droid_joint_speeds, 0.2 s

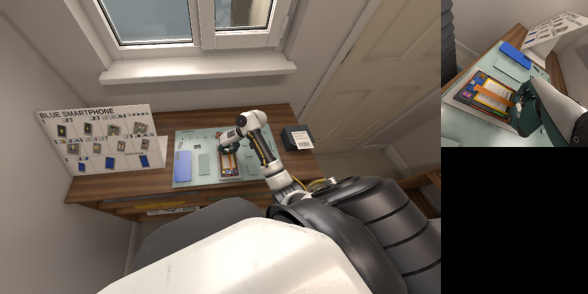R joints 9 17 101 51 -94 -58, 408 -222 40, -6 0 -100, 35 93 -2, 1, tips 18 34 107, 19 56 108, 6 44 68, -10 41 60, -21 40 54. Torso joints 380. Base. Camera 64 -32 708, 49 -21 -85, -39 -92 1

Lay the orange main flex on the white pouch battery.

[0.02, -0.05, -0.04, -0.11, -0.02, 0.00, 1.00, 0.000, 0.000, 0.000, 0.000, 0.000, 0.000, 0.000, 0.000, 0.000, 0.000, 0.000, 0.000, 0.000, 0.000, 0.000, 0.000, 0.000, 0.000, 0.00]
